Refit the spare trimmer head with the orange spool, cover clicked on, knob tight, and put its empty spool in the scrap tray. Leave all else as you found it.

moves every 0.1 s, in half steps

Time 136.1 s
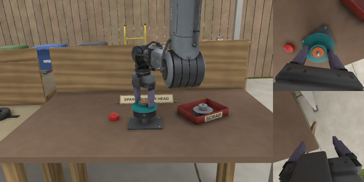C519 R662589429500600500597500474094e645533340 L503593470500600500572500431068e525535385

L492444503500468500500
L482446509500466500500
L457460517500466500500
L432478529500466500500
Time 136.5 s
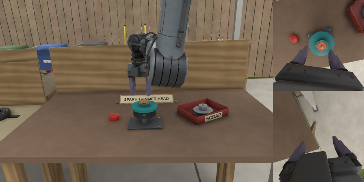C519 R661589429500600500597500474094e645533340 L498582472500600500587500451068e515535387

L413490537500466500500
L406500540500466500500
L409510537500466500500
L417522534500466500500
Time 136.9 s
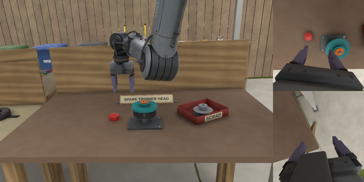C519 R661589429500600500597500474094e645533340 L479582480500600500597500475068e512534402

L433548526501466502500
L452570519501468502500
L472576510
L487570505501496502500
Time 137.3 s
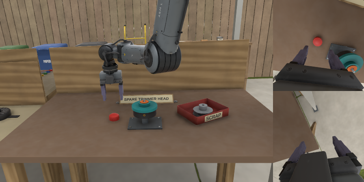C519 R661589429500600500597500474094e645533340 L468594485501600500600499496068e517532416

L494554502
L500538500
L500524500
L500516500
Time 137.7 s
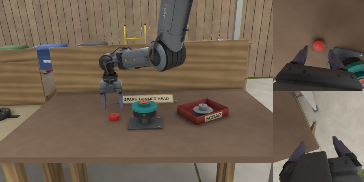C519 R661589429500600500597500474094e645533340 L467604485500600500600500496068e521531420

hold
hold
L500500500
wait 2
L500502500
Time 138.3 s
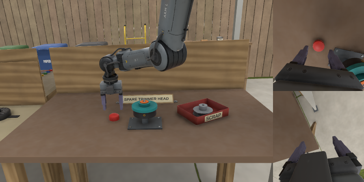C519 R661589429500600500597500474094e645533340 L467605485500600500600500496068e521531420

L500516500
L500534500
L501542502
L501540502
